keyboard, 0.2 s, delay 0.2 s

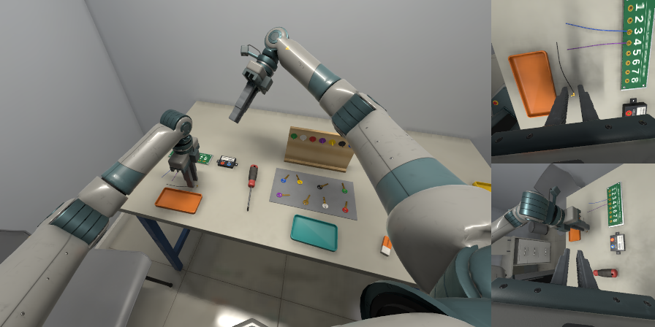R -34 392 584, -52 70 -49, 31 69 65, 16. L -199 618 502, 0 100 0, 22 0 97, 23. Camera 1443, 0 72 69, 100 0 0

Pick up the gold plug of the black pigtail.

L> a1 f3
